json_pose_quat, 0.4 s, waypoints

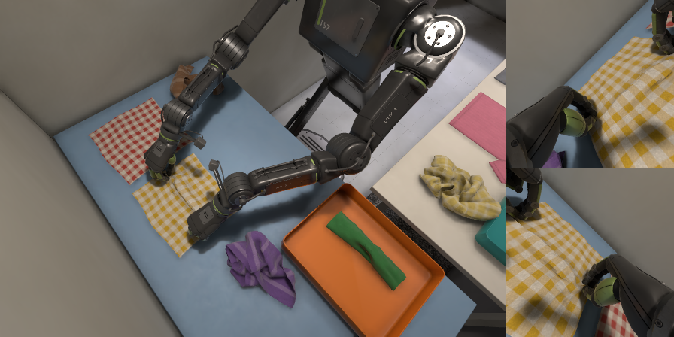R 662 -106 14, 4 1 -100, 98 18 4, 0, tips 16 42 122, 24 55 124, 6 54 124, -10 42 56, -22 42 51. L 675 107 13, 3 -1 -100, -98 17 -3, 0, tips 16 -46 121, 23 -54 124, 6 -53 123, -10 -42 56, -22 -42 51. Base. Camera 745 349 830, -34 -32 -88, -76 65 5
{"right": {"position": [0.662, -0.106, 0.014], "rotation": [0.011, 0.642, 0.766, 0.016], "gripper": 0.000, "thumb": [0.016, 0.042, 0.122], "index": [0.024, 0.055, 0.124], "middle": [0.006, 0.054, 0.124], "ring": [-0.010, 0.042, 0.056], "little": [-0.022, 0.042, 0.051]}, "left": {"position": [0.675, 0.107, 0.013], "rotation": [0.009, -0.642, 0.766, -0.014], "gripper": 0.000, "thumb": [0.016, -0.046, 0.121], "index": [0.023, -0.054, 0.124], "middle": [0.006, -0.053, 0.123], "ring": [-0.010, -0.042, 0.056], "little": [-0.022, -0.042, 0.051]}, "base": [0.000, 0.000, 0.000]}

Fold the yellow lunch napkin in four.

{"right": {"position": [0.662, -0.106, 0.011], "rotation": [0.006, 0.641, 0.767, 0.010], "thumb": [0.017, 0.053, 0.118], "index": [0.022, 0.050, 0.122], "middle": [0.006, 0.049, 0.122], "ring": [-0.011, 0.042, 0.056], "little": [-0.021, 0.042, 0.051]}, "left": {"position": [0.674, 0.108, 0.023], "rotation": [0.009, -0.642, 0.766, -0.012], "thumb": [0.017, -0.053, 0.118], "index": [0.022, -0.050, 0.122], "middle": [0.006, -0.051, 0.122], "ring": [-0.011, -0.042, 0.056]}}
